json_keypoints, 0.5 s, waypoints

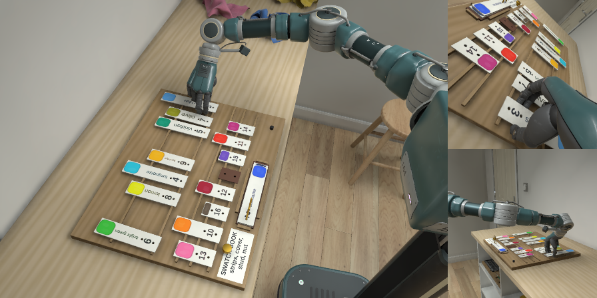R 587 -339 32, 0 0 -100, 10 100 0, 35, tips 15 21 124, 24 71 125, 6 71 125, -10 40 63, -21 40 56. Base. Camera 442 506 815, 6 -65 -75, -98 -17 7
{"arm": {"points": [586.6, -338.7, 152.5, 584.0, -366.7, 32.6, 589.4, -311.9, 32.3], "thumb": [14.6, 21.1, 124.1], "index": [23.7, 71.1, 124.9], "middle": [6.4, 71.3, 125.0], "ring": [-9.6, 40.2, 62.6], "little": [-20.8, 39.6, 56.4]}, "base": [0.0, 0.0, 0.000]}

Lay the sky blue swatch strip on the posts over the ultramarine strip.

{"arm": {"points": [568.3, -303.6, 193.0, 561.8, -323.5, 73.2, 575.8, -285.9, 72.9], "thumb": [15.8, 37.8, 120.5], "index": [22.7, 63.2, 123.0], "middle": [5.5, 63.3, 123.0], "ring": [-9.5, 41.1, 57.2], "little": [-21.0, 40.6, 52.5]}, "base": [0.0, 0.1, 0.000]}
